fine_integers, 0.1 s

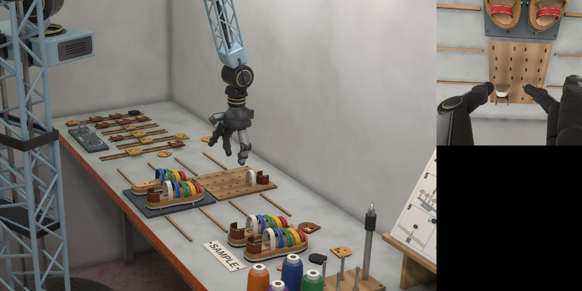R 448 -480 126, -1 1 -100, 42 91 1, 62, tips 0 -44 175, 30 116 164, 0 41 178, -30 125 157. Base. Camera -1354 -1748 1020, 75 56 -36, 60 -80 1
44846,-48023,12562,-6688,-30624,-121,6208,0,-4393,17528,3034,11592,16444,0,4145,17770,-3034,12458,15710,0,0,0

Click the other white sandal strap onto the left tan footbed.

47975,-51214,10840,-6708,-30698,-70,6196,0,-4355,17526,3034,12143,15945,0,4139,17775,-3034,12468,15739,1,-1,1
